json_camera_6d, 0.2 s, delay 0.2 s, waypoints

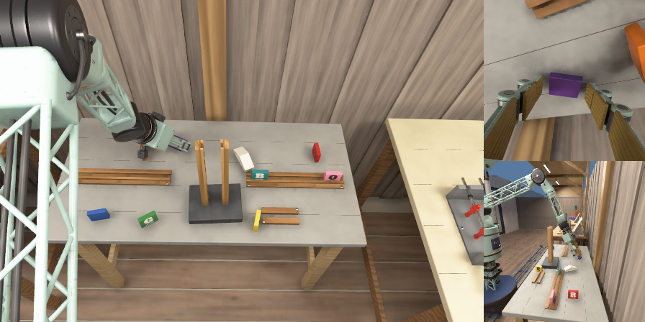R -241 -71 1238, 20 10 97, -90 -38 23, 78. Base. Camera 1017, 4 -57 -82
{"arm": {"position": [-0.241, -0.071, 1.238], "rotation": [-0.395, 0.919, -0.010, -0.896, -0.383, 0.226], "gripper": 0.078}, "base": [0.000, 0.000, 0.000]}

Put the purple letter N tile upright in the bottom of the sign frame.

{"arm": {"position": [-0.241, -0.071, 1.238], "rotation": [-0.395, 0.919, -0.010, -0.896, -0.383, 0.226], "gripper": 0.043}, "base": [0.000, 0.000, 0.000]}
